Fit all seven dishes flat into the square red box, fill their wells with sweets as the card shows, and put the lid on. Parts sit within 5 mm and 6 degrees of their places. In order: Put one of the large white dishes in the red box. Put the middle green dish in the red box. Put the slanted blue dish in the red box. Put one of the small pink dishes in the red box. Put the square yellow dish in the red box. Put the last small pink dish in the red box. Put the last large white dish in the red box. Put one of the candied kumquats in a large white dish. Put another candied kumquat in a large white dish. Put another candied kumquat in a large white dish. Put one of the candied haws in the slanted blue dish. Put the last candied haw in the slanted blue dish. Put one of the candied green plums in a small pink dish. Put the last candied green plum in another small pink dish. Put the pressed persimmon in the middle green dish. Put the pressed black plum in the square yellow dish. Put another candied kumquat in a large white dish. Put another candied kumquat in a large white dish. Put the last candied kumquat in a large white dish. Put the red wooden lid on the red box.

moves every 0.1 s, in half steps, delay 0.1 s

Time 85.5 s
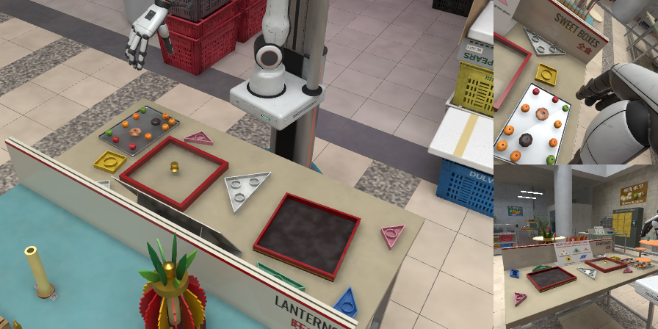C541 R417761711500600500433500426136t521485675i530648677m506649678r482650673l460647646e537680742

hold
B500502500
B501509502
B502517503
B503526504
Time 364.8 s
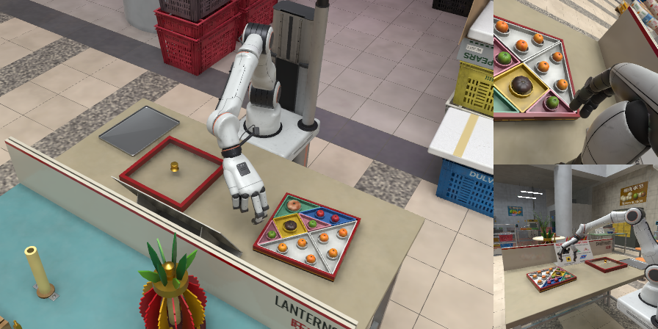C541 R508809559501600498549498413085t522510677i533617678m509615678r486557594l470556584e516722680

R413500583504520502500t500510500i500488500m500488500
R411500583504520502500t500510500i500487500m500494500
R409500585504520502500t500510500i500494500m500494500
R411500583502520500500t500511500i500496500
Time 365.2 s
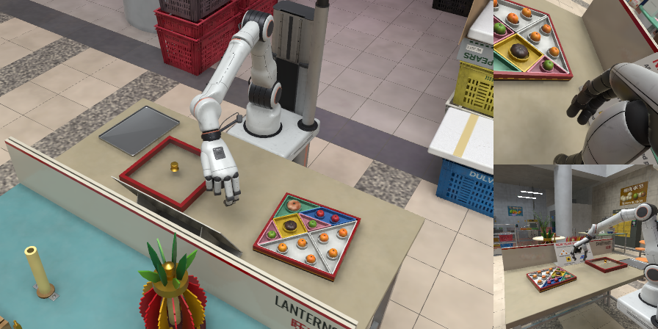C541 R488810577500600499535499406058t522523677i533601679m509602678r486557594l470556584e515717694

R411500583502520500500t500500499i500498499m500498499
R409502585504520502500t500500499m500499499r500501498l500500499
R411500583504520502500t500504500r500501500l500499500
R413500581504520502500t500505500i500501500r500500501
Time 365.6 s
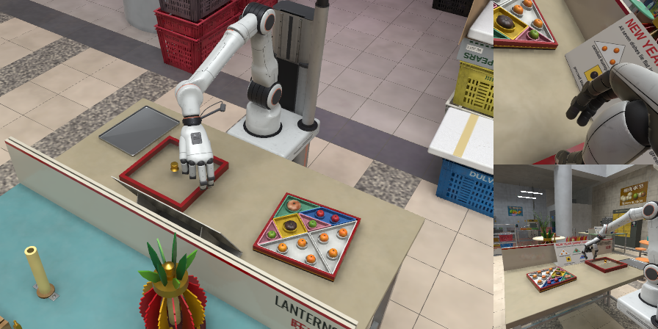C541 R469810594501600498520498402050t522527676i533598678m508599677r486557593l470556584e516715704

R411500583504520502500t500505500l501500501
R413502581502518502500t500501500i500500501r500500499l501501499
R415502577502518502500i500499500r500500498l501501498
R425500569504516500500t500501500i501500500r500500501l500500501
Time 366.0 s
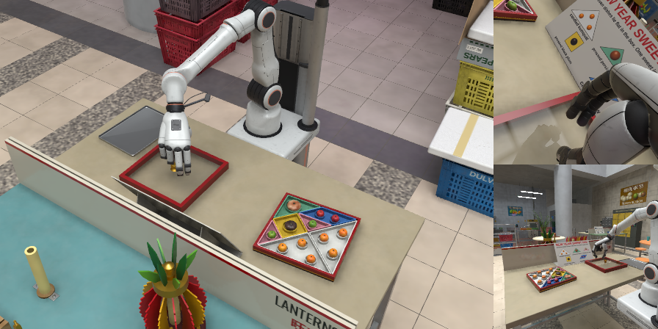C541 R450811612500600498505498400045t522533676i533599678m508599677r486557593l470556584e517714709

R445508551504512500500i500499500r500500501l500499500
R465516533502508502500r500500499l500500499
R482512516i500501500r499500500l501500500
R494502504502502502500i500501500m500500501r500500501l500500501
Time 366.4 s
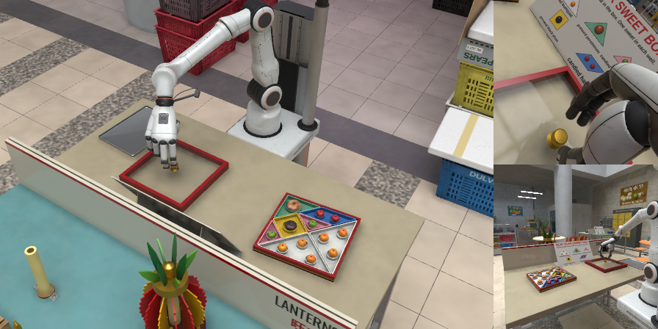C541 R439813622501600499497499400044t522533676i533598678m508599677r486557593l470556583e515714710

Rr500500501l500500501
hold
hold
hold
hold
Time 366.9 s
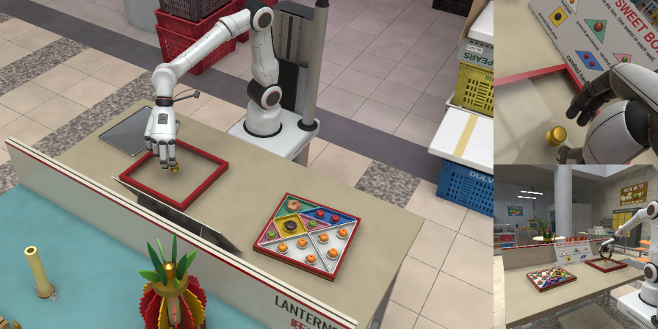C541 R439813622500600500496500400045t522533676i533599678m508599678r486557594l469555584e515714710

R502500500
hold
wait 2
R512512502t499504500i500495500m500494500
R522526502502498500500
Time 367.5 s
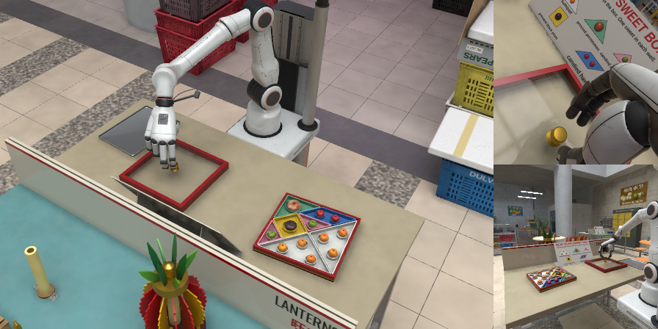C541 R439813622500600500496500400045t522533676i533599678m508599678r486557594l469555584e515714710

R518530502t500504500i500495500m500494499
R506524502t500504500i500495500m500494499
R500518502i500495500
R500512502t500503500i500495500m500496500
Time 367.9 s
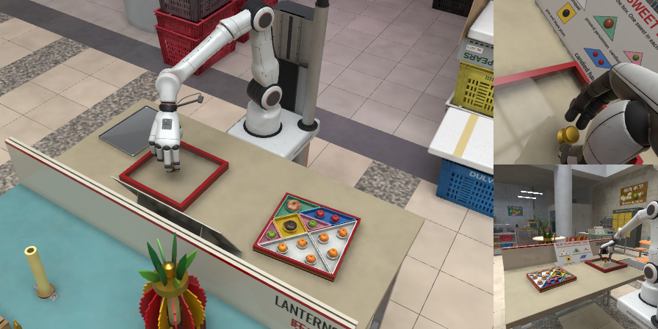C541 R442819622500600501497501400032t521538676i533593678m508591678r486557594l469555584e515715709

Rt500504500i500495500m500496500
Rt500504500i500495500m500496500
Rt500504500i500494500m500501500
Rt500499500i500494500
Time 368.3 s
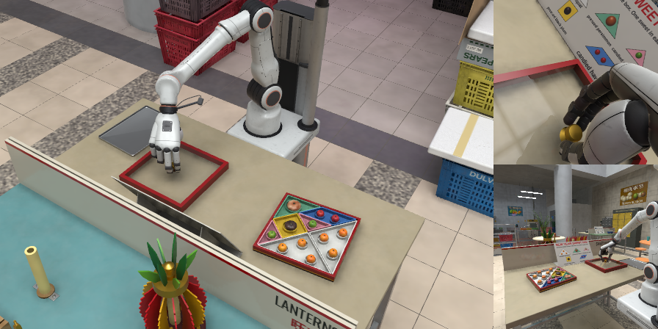C541 R442821622500600501497501400023t522543676i534586678m508587678r486557594l469555584e515715709

Rt500505499i500497499m500497499
Rt501516496i498493497m500491497r500501496l501501497
Rt501517495r500500496l501501496
Rt502519495i498492497m500491497r500500496
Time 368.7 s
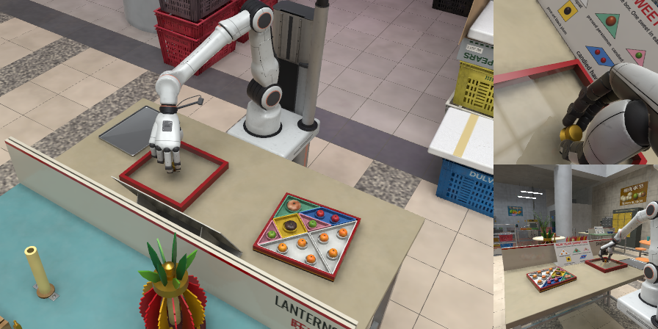C541 R442821622500600501497501400019t521544676i534583678m509586678r486557593l470556584e515715709

Rt502521493i498490496m500490496r500500496l501501496
Rt503523492m499489495r500500496
Rr500501496l501501497
Rt503524492i498489496m499488495r500501496l500501497
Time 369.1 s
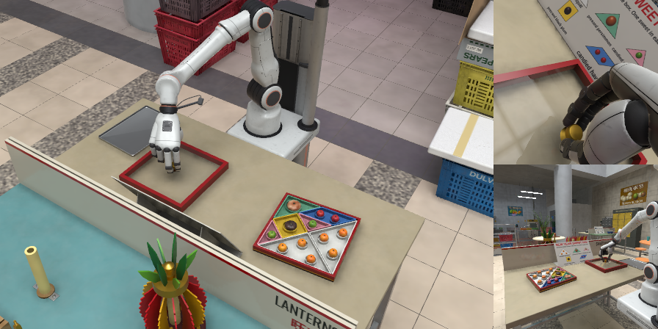C541 R442821622500600501497501400018t521546676i533583678m509586678r486557587l470557578e515715709

R500494500t503527490i498487495m500486494r500501496l500501497
R500488500t504530489i498486495m500485494r499501496l500501497
R500478502t504532488i497485494m500484493l500501497
R500466502r499502498
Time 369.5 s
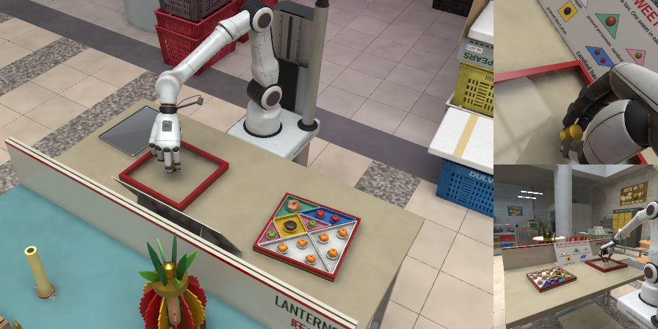C541 R442820622500600501497501400017t522546676i534582677m509586678r486559582l470559574e515715709

R500454502r500502498
R500452500
R502468502
hold
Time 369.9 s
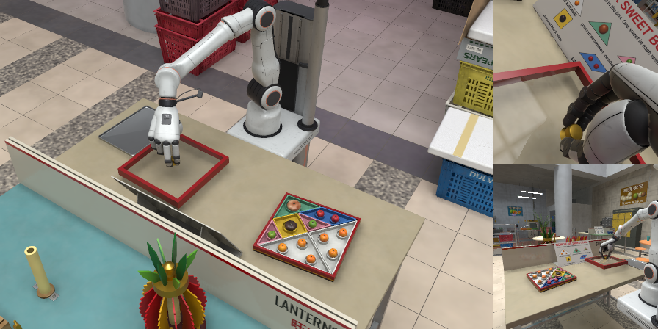C541 R442812622500600500497500400017t522546676i534582677m509586678r486560580l469559572e517714711

hold
R500498500
R502494500
R512482494
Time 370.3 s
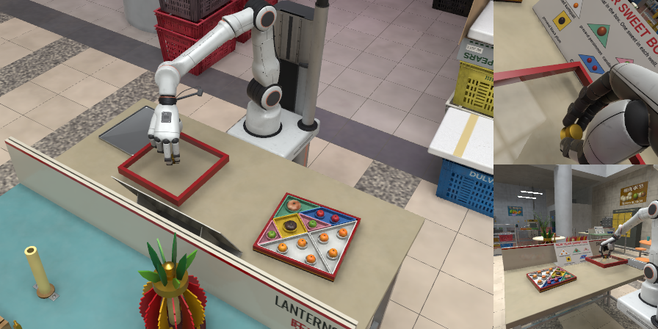C541 R442811622500600501497501400017t522547676i534582677m509586678r486560580l469559572e517714711

R526472486
R546478473498498500500
R565490461
R579496451500496500500
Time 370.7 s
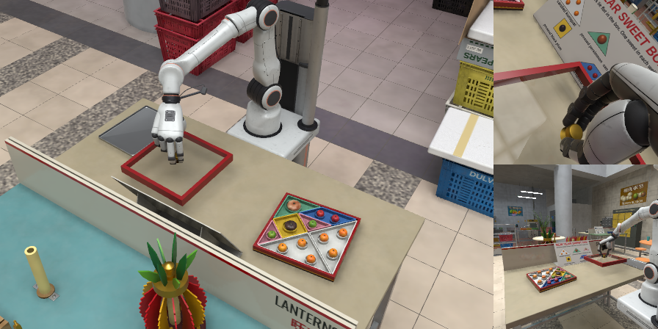C541 R447808618500600500498500400017t522547676i534582677m509586678r486560580l469559572e520714713

R585494447500496502500
R589496447498496502500
R587496447t502531489m499483492r500501499
R589496447498496498500
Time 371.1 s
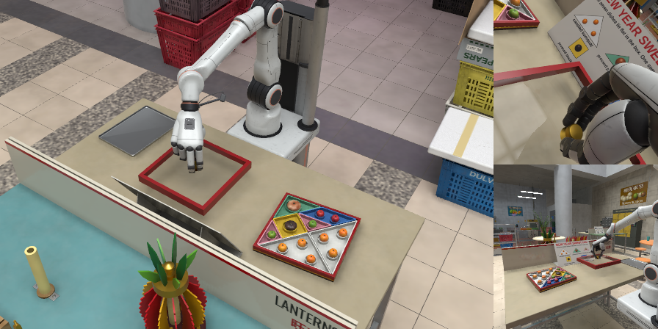C541 R465808607499600501500501400017t522547676i534582677m509586678r486560580l469559572e525714715

R589496445498496498500
R587494447496496500500
R589496445496496500500
R589496447
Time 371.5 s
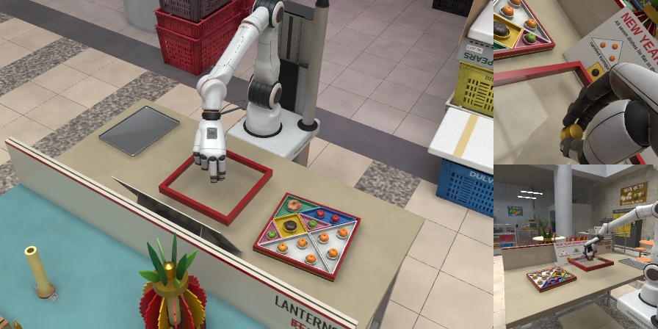C541 R485808595499600501503501400017t522547676i534582677m509586678r486561579l469559572e525714716

R589496445498496498500
R589494445
R587494445496496500500
R587496447496496500500
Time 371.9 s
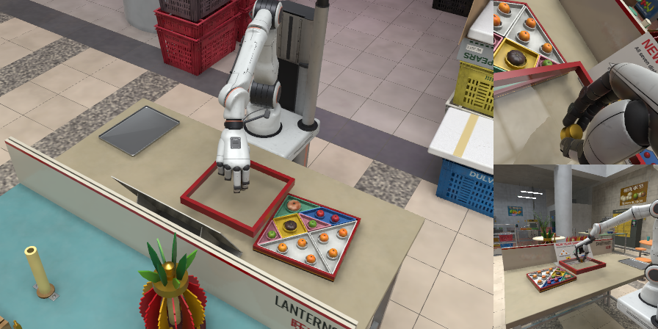C541 R505808583499600501505501400017t522547676i534582677m509586678r486561579l469559572e524714711

R589496445496496498500
R589496445498496498500
R587496447498496498500
R587494445496496498500
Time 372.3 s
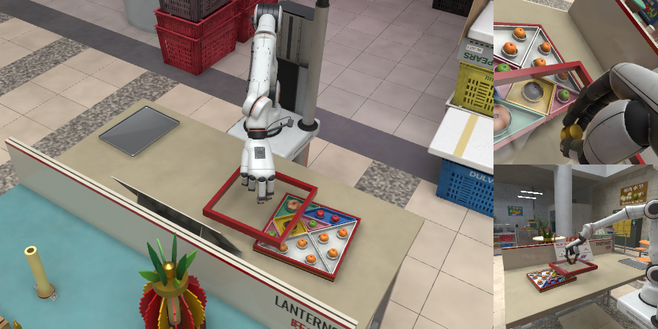C541 R524808571498600500508500400017t522547676i534582677m509586678r486561579l469559572e525715703

R587494445496496500500
R585494447496496500500i497486495m499482492
R587496447
R581496451498496498500
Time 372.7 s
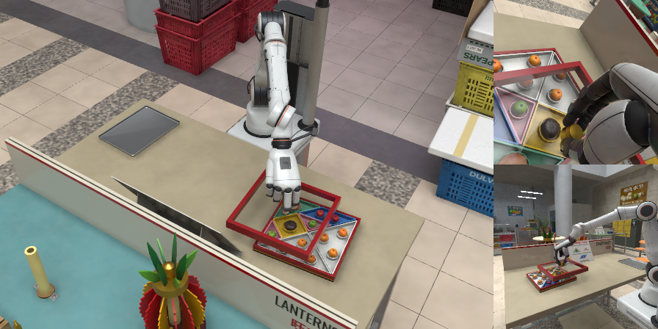C541 R543808559498600499511500401017t522547676i533582677m508586678r486561579l469559572e528717692

R571496457
R549500467496498498500
R532504480
R512502492
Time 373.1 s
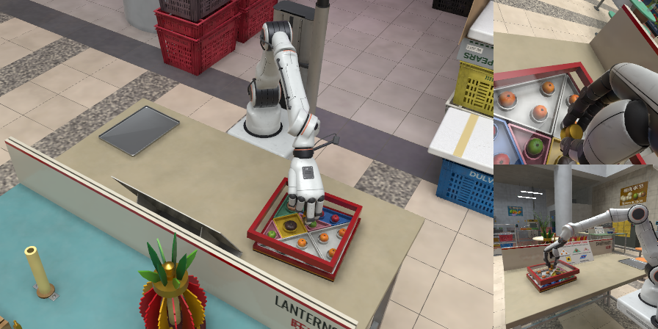C541 R559808550498600499513499401017t522547676i533583678m508586678r486561579l469559572e532721682

hold
hold
hold
hold
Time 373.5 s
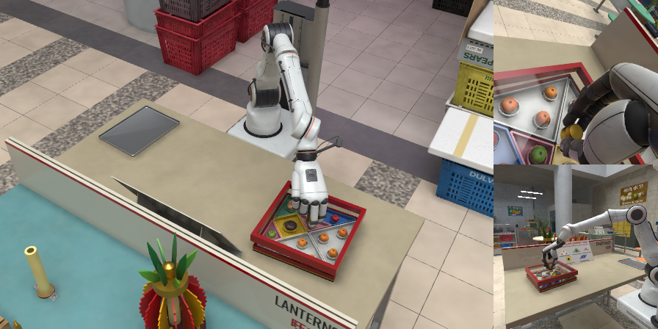C541 R561809548499600498513498401017t522547676i533583678m508586678r486561579l469559572e533722681

hold
R498494504
hold
hold
hold
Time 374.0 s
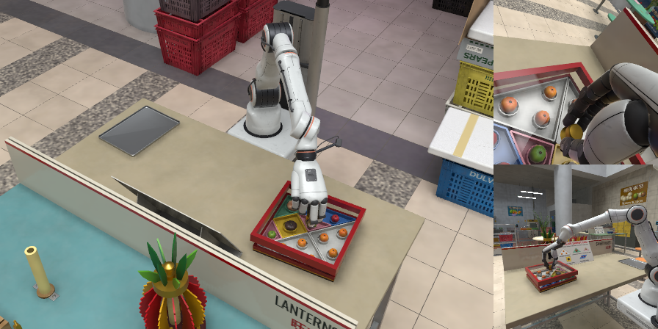C541 R560809549499600498513498401017t522547676i533583678m508586678r486561579l469559572e533721681

R498500506498498500500
R496504510494496498500
R496508510492496496500
R498510510490498496500
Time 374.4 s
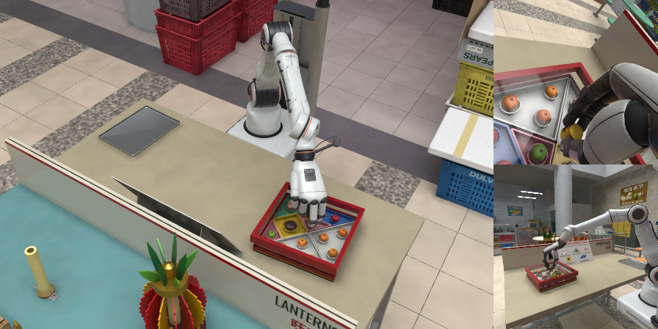C541 R560810549500600495515495401017t522547676i533583678m508586678r486561579l469559572e532721682

R498512508490500498500t501530489m500482491
R498506504490500498500
R502502496494500498500
R504500490
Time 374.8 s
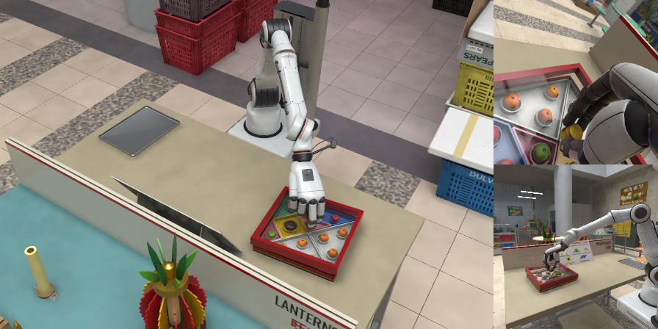C541 R560813550502599488515488402017t522547676i533583678m509586678r486561579l469559572e532720685

R502500492
R502500494502500500500
R502500494504500502500
R502502494506498504500
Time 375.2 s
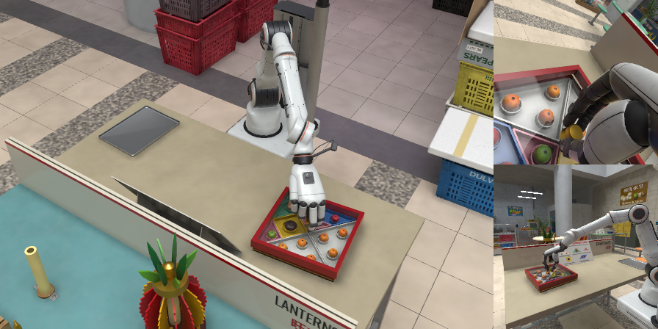C541 R561815548501600491515491402017t522546676i533582678m509586678r486561579l469559572e532721683

R500504496510498504500
R500504498512500504500
hold
hold
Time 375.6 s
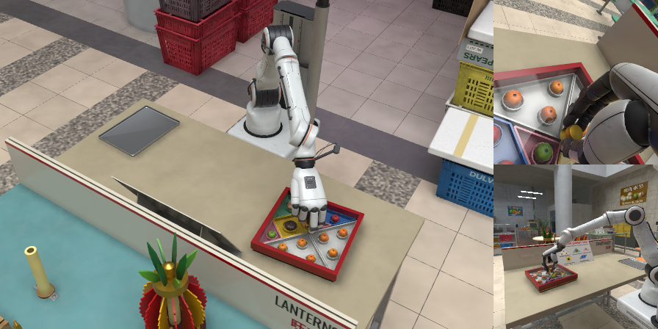C541 R561816548499600499515499401017t522546676i533582677m509586677r486561579l469559572e533723679

R500500502
hold
R500502502t500524492i499491497m499487494
Rt500508498i500497499m500495498
Rt500499500i500501500m500501500
Rt500499500i499502500m500501500
Rt500499500i499502500m500502500
Rt500499500i500502500m500502500
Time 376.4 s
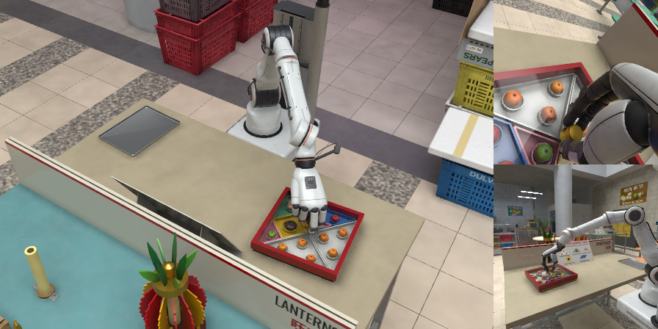C541 R561816548499600498515498401021t522543676i533583678m509587678r486561579l469559572e533723678

Rt500495500i500508500m500506500r500499502l500499502
Rt500493500i500511500m500508500
Rt500492500i500508500m500505500r500497508l501497507
Rr500498506l501498504
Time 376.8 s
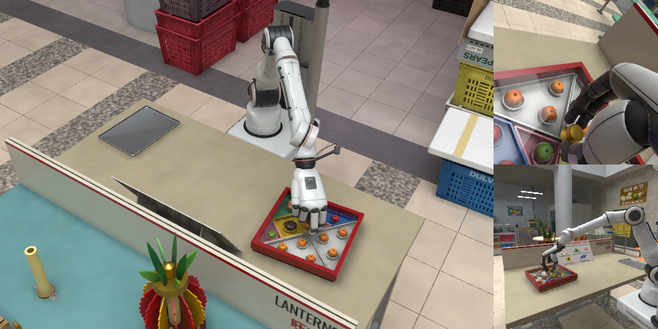C541 R561817548498600498515499401032t522540676i533591678m509594678r486560581l469559574e533723678

R498496502t499496500l501498508
R498486502r500500503
R500472502500500500500t500501500l501500505
R500452506t500503500r500500503
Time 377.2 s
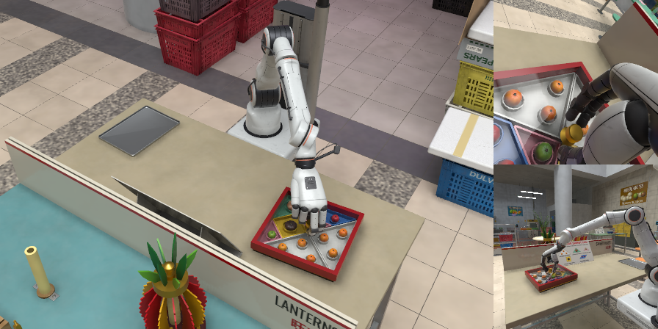C541 R561816548499600499515499401040t521534676i533595678m509595678r486558588l470555582e533723678

R498436514t500504500r500500503
R492424532r500500503l500500501
R489422552
R487424568r500499502
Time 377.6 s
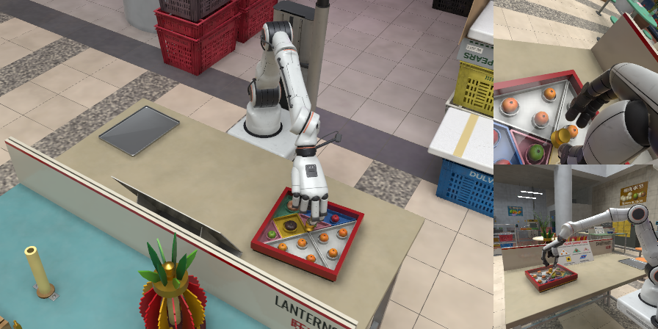C541 R560804551499600498515498401036t521538676i533595678m509595678r486558592l470556585e532720684

R485428576
R485438574
R487454562
R491470544
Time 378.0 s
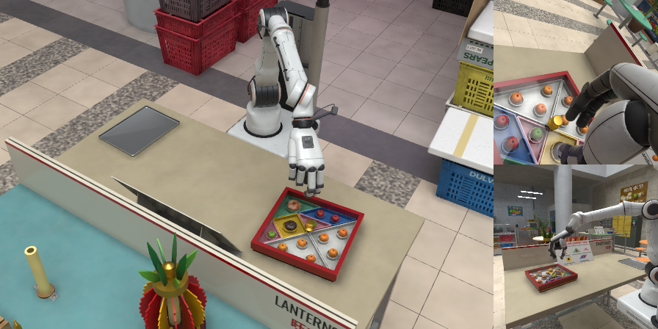C541 R557788566499600497515497401036t521538676i533595678m509595678r486557594l470556585e529715701

R494482528
hold
R498500504
hold
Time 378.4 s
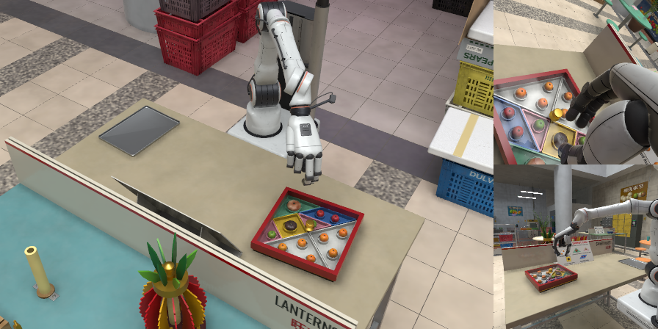C541 R556784572499600498515498401036t521538676i533595678m509595678r486557594l470556585e528714707

hold
hold
hold
hold
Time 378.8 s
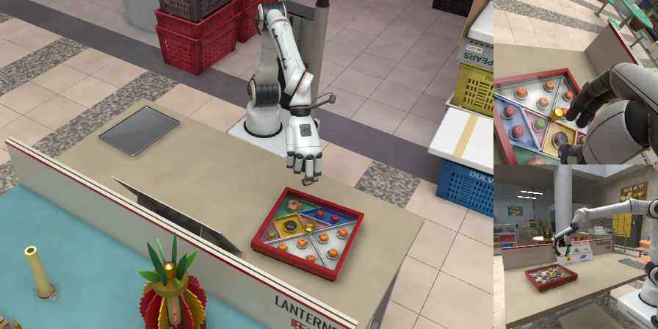C541 R556784572498600499515499401036t521538676i533595678m509595678r486557594l470556585e528714707

hold
hold
hold
hold
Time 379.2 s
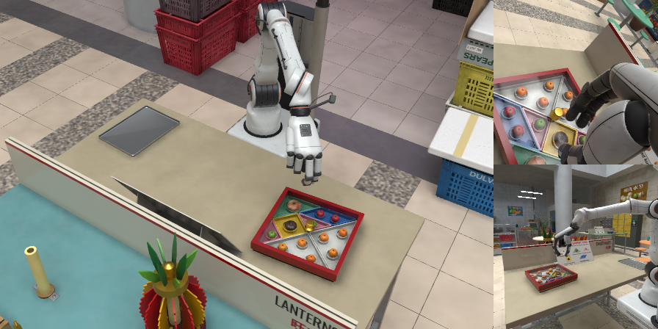C541 R556784572498600499515499401036t521538676i533595678m509595678r486557594l470556585e528714707

done
